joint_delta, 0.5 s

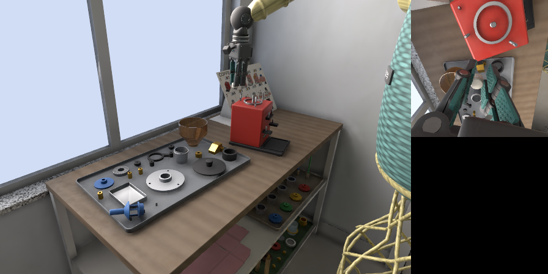R joints 139 59 23 114 103 61 -11, 642 -431 1072, 1 0 -100, -75 66 -1, 20. Torso joints 787. Base. Camera 301 628 1327, 38 -83 -42, -91 -42 1

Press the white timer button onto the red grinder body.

R541602461451463558142491
